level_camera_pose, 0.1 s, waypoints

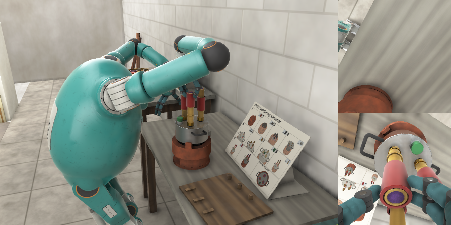R 89 406 1244, 16 97 17, -73 0 68, 31, tips 0 -24 145, 12 24 146, -12 24 146. L -11 578 1503, 0 100 2, 67 -1 74, 126, tips 0 95 132, 12 -93 134, -12 -93 134. Base. Camera 769, -1 37 93, 100 2 0
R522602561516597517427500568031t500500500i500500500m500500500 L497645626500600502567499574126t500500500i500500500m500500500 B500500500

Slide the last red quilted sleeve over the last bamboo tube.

R522609561514598515427500568016t500508498i500494499m500494499 Lt500501499i500499500m500499500 B499500500
